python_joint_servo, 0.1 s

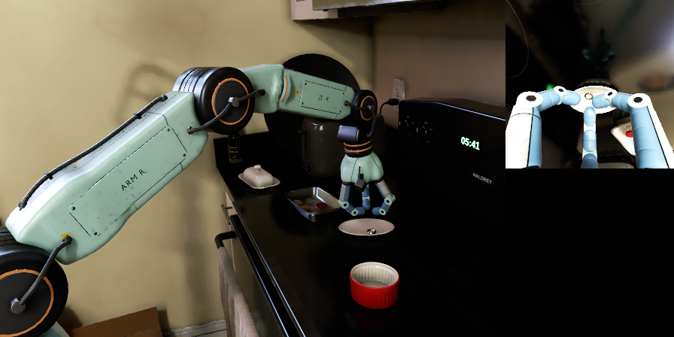R joints 19 52 51 0 63 -96, 654 -241 997, 12 -8 -99, 22 97 -5, 16, tips 0 -23 133, 11 6 133, -11 6 133. Torso joints 302. Camera -240 -519 1435, 79 51 -33, 52 -85 -8
arm.servo_j([0.339, 0.905, 0.891, -0.003, 1.102, -1.684])
arm.gripper.move(0.016)
arm.move_thumb(0.000, -0.023, 0.133)
arm.move_index(0.011, 0.006, 0.133)
arm.move_middle(-0.011, 0.006, 0.133)
torso.move(0.302)

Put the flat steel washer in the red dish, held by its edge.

arm.servo_j([0.330, 0.935, 0.843, -0.003, 1.109, -1.683])
arm.gripper.move(0.009)
arm.move_thumb(0.000, -0.018, 0.132)
arm.move_index(0.007, 0.004, 0.130)
arm.move_middle(-0.007, 0.004, 0.130)
